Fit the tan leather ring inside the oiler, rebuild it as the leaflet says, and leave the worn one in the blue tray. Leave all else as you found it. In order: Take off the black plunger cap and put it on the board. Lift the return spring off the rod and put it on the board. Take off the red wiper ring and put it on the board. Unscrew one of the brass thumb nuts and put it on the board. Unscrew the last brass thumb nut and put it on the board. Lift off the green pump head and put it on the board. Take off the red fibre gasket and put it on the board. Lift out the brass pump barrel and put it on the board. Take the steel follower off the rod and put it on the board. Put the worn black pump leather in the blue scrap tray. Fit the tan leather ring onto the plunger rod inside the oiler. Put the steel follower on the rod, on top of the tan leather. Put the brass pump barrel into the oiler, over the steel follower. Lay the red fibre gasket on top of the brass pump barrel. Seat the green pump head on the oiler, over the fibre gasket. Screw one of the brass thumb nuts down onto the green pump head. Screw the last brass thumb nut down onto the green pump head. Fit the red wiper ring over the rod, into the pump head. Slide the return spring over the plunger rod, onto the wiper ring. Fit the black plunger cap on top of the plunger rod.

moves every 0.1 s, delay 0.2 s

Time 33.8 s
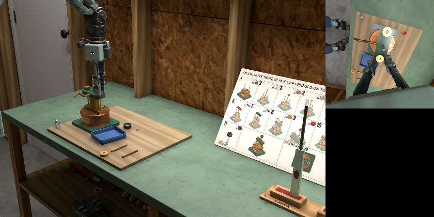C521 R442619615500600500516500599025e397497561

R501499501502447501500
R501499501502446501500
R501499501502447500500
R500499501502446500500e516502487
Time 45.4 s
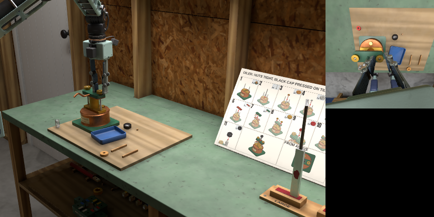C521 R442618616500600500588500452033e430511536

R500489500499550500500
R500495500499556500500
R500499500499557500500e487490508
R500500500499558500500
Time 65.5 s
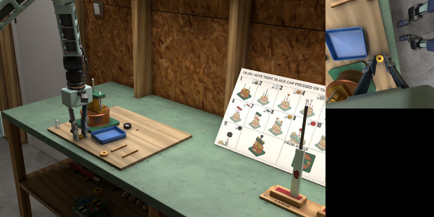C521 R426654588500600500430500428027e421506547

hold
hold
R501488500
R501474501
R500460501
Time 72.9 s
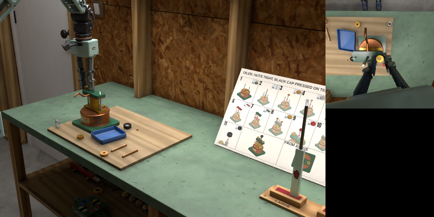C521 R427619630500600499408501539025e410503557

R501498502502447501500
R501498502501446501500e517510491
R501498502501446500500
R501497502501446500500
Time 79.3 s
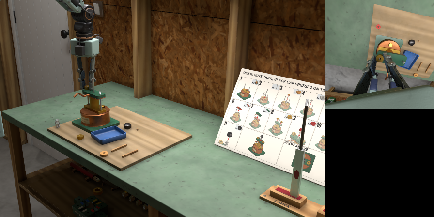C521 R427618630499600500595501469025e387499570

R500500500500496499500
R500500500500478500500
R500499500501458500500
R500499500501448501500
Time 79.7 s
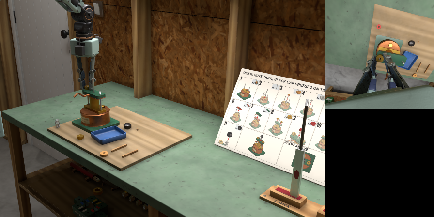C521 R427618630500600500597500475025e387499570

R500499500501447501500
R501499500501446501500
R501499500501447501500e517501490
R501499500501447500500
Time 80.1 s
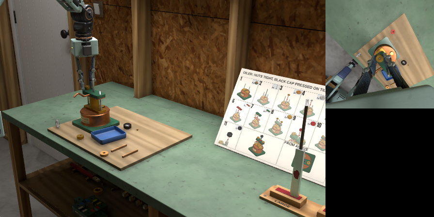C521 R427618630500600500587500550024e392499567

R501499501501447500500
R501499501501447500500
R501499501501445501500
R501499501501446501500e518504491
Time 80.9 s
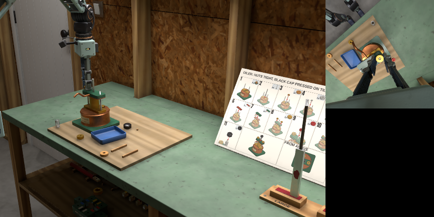C521 R427618630500600499446501584024e404501560

R501498502502447501500e518507490
R501498502502447501500
R501498502502447501500
R501498502501445500500
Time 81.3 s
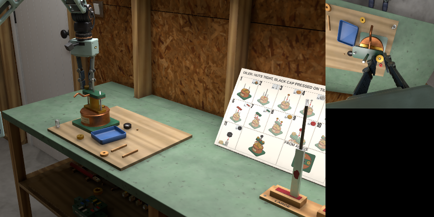C521 R427618630500600499402500521024e411503557

R501497502501446500500
R501497502501446501500e517510491
R501497502501447501500
R501497502502446501500
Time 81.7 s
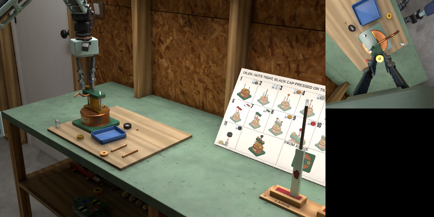C521 R427619630500600499418500443024e417506554

R501497502502446501500
R501497502501447500500
R501497502501447500500e514513493
R501497502502446500500
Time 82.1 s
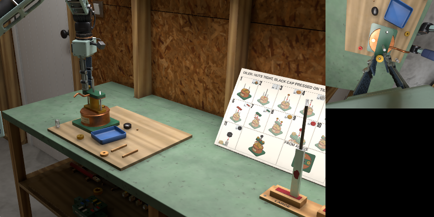C521 R427619630500600499485499401024e423511551

R501497502502447500500
R501497501502446500500
R501497501502447500500e512513493
R501496501501446500500
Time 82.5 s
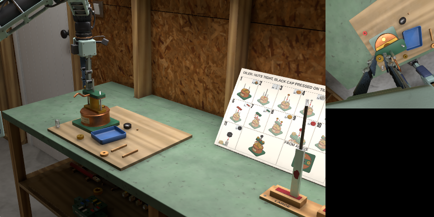C521 R427619630500600499561499420024e429517549

R502496501501450501500
R502496501501469501500
hold
R502497501501499500500
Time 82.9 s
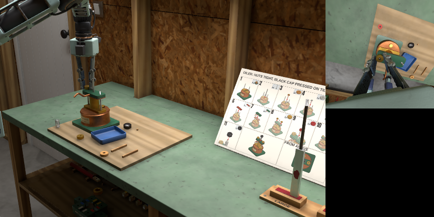C521 R427619630500600499599500483024e433522547

hold
R502497501501500500510
R502497501501500500509
hold
R499500500
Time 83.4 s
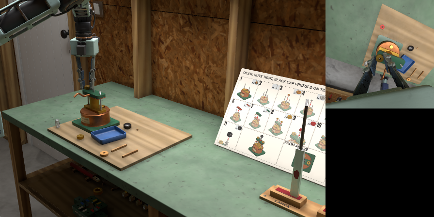C521 R427619630500600499599500487025e434523546

R498499500500502500500
R499492500500511500500
R500485500500523500500
R500485500499538500500e492486500
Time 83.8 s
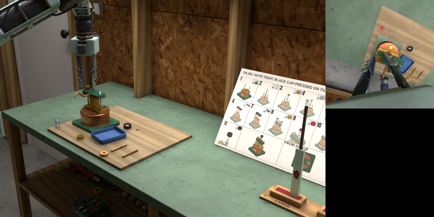C521 R427618631500600500599500486034e433522546

R499489500499551501500e490486502
R500494500499557500500e488485503
R500498500499559500500
R499500500500557500500
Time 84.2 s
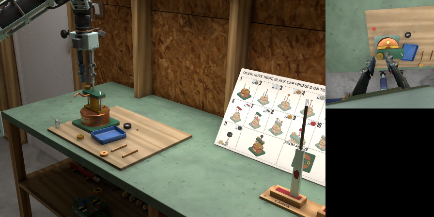C521 R427612631500600500578500438034e430516546

R500500500500558500500
R500500500499559500500
R500500500499557500500e488490506
R500500500500556500500
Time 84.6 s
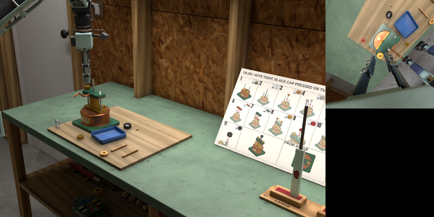C521 R427611630500600500502500400034e424510548

R500500499500556500500
R499500500499557500500
R499500500499558500500
R500500500499558500500
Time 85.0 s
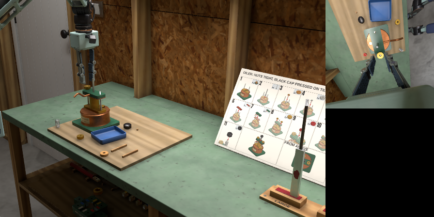C521 R427611630500600501426501433034e418505551

R500500500499558500500e487494506
R500500500500557500500
R500500500500558500500
R500500500499558500500
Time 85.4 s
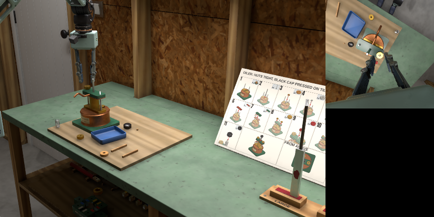C521 R427611630500600500401500514034e411501554

R500500500499557500500
R500500500499558500500
R500500499499558500500e487496506
R500500500499557499500
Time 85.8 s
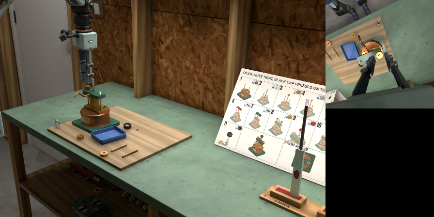C521 R427611631500600500446500584034e404498557

R500500500499559499500
R499500500500558500500
R500500500500557500500
R500500500499557500500e488499507
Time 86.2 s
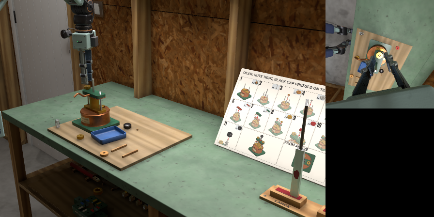C521 R427611630500600500531500595034e398497561

R500501500499557500500
R500506500499557499500
R500511500499555499500
R499515500499543500500
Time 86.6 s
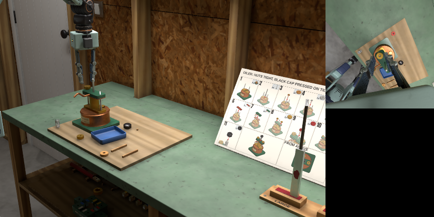C521 R427611630499600500592500539034e392496564

R500515500500530500500
R501510500500516500500
R500503500500505499500
hold
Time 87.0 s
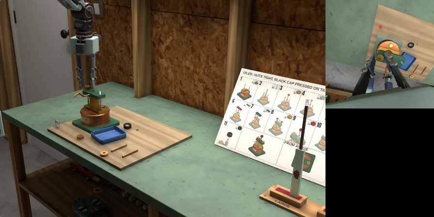C521 R427617630500600500596500474034e388499569

hold
hold
hold
R500500500500500500466
hold
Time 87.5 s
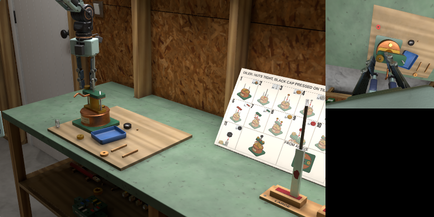C521 R427618631500600500595500469034e387499569

hold
hold
hold
hold
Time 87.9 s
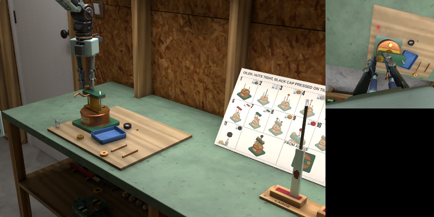C521 R427618631500600500595500469026e387499569

R500500499500488500500
R500500500500466501500
R500500500500451501500
R500500499501447501500
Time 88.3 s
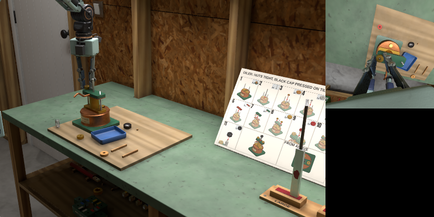C521 R427618631500600500598500483025e388499569

R500500499501446501500
R501500500501446501500
R501499500501446500500
R501499500501447500500
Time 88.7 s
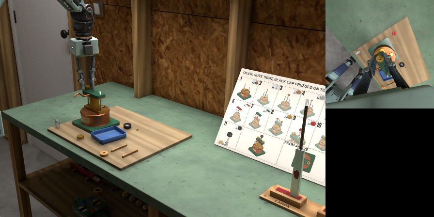C521 R427618630500600500581500558025e393499566

R501499500501447500500
R501499500501447500500e518503491
R502499501501446500500
R502499501501446501500
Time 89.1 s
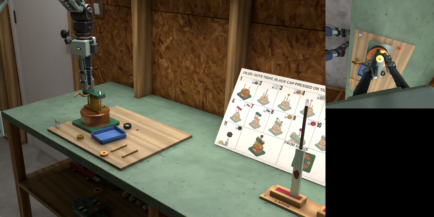C521 R427618630500600500514500599025e399499563

R502499501501446501500
R502499502501447500500
R501499502502446500500
R501499502502446500500
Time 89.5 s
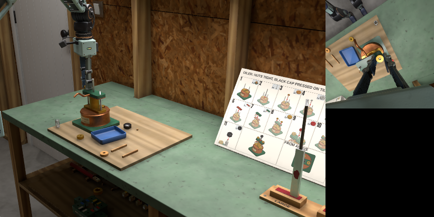C521 R427618630500600499438500579025e406501559

R501498502501447500500e516507491
R501498502501447500500
R501498502501446501500
R501498502501447500500
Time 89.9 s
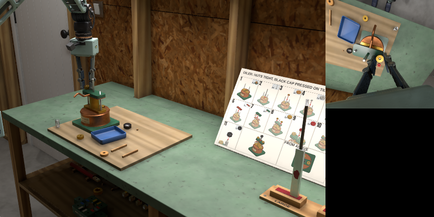C521 R427618630500600499400500510025e412503556

R501498502502447500500
R501498502502446500500
R501498502501446500500e516511492
R500497502501446500500
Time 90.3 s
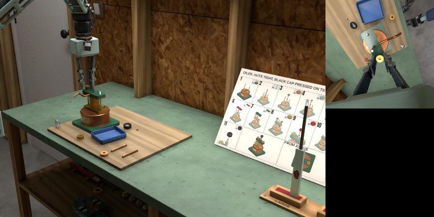C521 R427618630500600500424500435025e418507553

R500497502501446500500
R500497502501446500500
R501497502501447501500
R501497501501446501500e514514492
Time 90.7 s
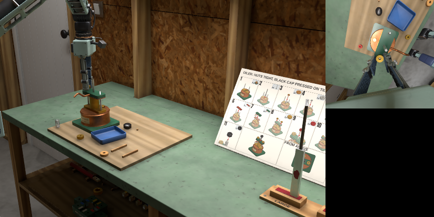C521 R427618630500600499494499400025e424512550

R501497501502445500500
R501497501502445500500
R501497501501446500500
R500497500501447500500e511514495
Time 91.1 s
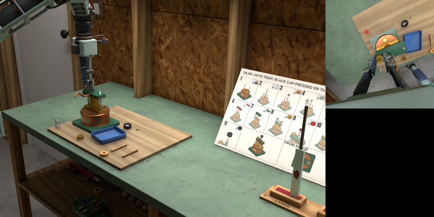C521 R427618630500600500569500428025e430517548

R501497500501457500500
R501497500501480500500
hold
hold
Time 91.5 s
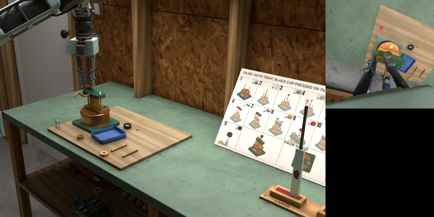C521 R427619630500600500599500486024e434523546

R502497500500501500510
R502497500500501500509
R501497500
hold
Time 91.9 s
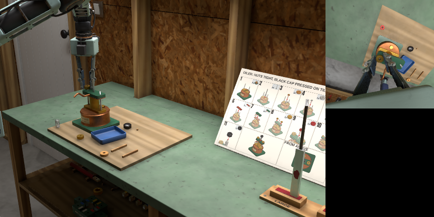C521 R427618631500600500599500487029e434523546

R499499500500502500500
R499492500500511500500
R499485499500522500500
R499485500499538501500
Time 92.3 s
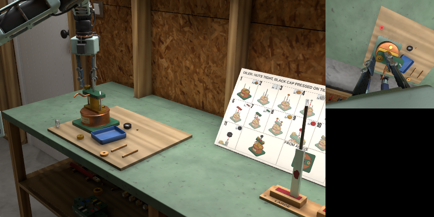C521 R427617630500600500599500484034e434523546

R500489500499551501500e489485502
R500495500499556500500e489486502
R500498499499557500500e488486503
R499500500500557500500
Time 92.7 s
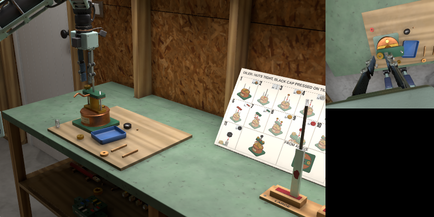C521 R427611631500600500571500429034e430516546

R500500501500558500500
R500500500499557500500
R500500500499557500500e487489506
R500500500499557500500
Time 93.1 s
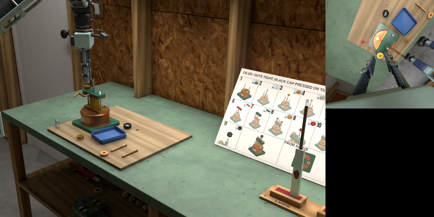C521 R427611630500600500492500400034e424510548

R500500500499558500500
R500499500500557500500
R499500500500557500500e486491505
R500500500499557500500
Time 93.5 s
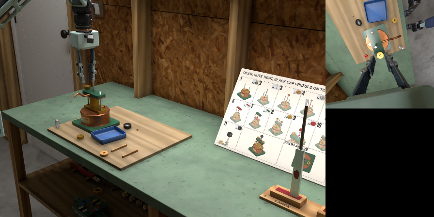C521 R427611631500600500419500442034e418505551

R500500500499557500500
R500500500499557500500
R500500499499557500500
R500500500499558500500e487494506
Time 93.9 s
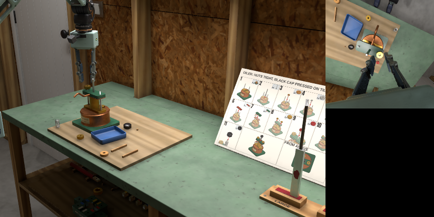C521 R427611630500600500403500524034e411501554

R499500500500559500500
R500500500500557499500
R500501500499558500500
R500500500499557500500
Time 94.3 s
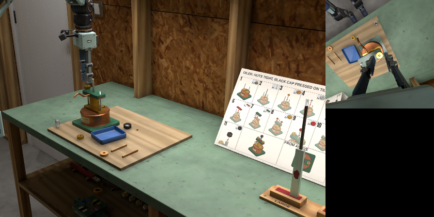C521 R427611630500600500455499589034e405498557

R500500500499558500500
R500500500499558500500e488498506
R500500500499558499500
R500500500499557499500
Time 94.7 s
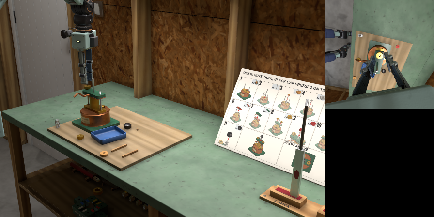C521 R427611630500600500539500592034e398497560

R499501500499558500500
R500506500500557500500
R501511500499555499500
R500515499499545499500e493505510
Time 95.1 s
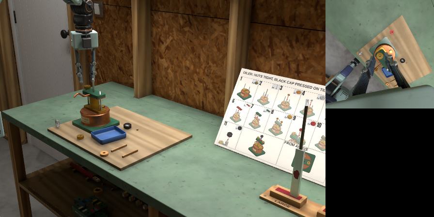C521 R427611631499600500595501530034e392496564

R500515500500530500500
R500510499500515500500
R500503500500505500500
hold
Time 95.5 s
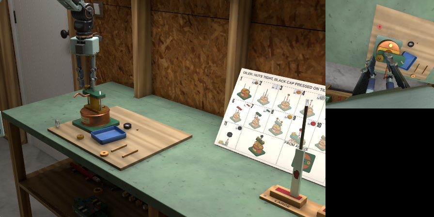C521 R427617630500600500596500472034e389498568

hold
hold
hold
R500500500500499500466
hold
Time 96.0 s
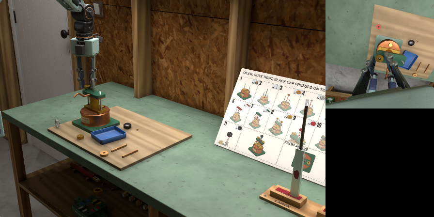C521 R427617630500600500596500470034e389499568

hold
hold
hold
hold
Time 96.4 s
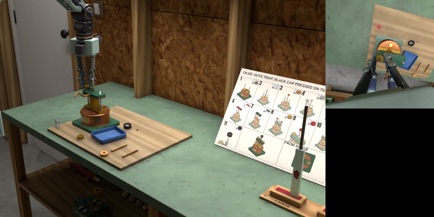C521 R427617630500600500596500471026e389499568

R500500500500488500500
R500500500500467500500
R500500500501452500500
R500500500501447500500
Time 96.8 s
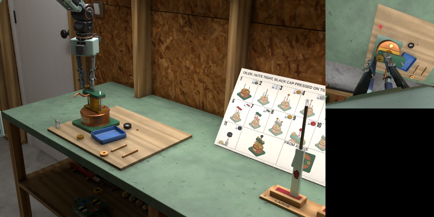C521 R427617630500600500599500485025e389499568

R500500500501447500500
R500499500501447500500
R501499500501446501500e517502490
R501499501501445501500
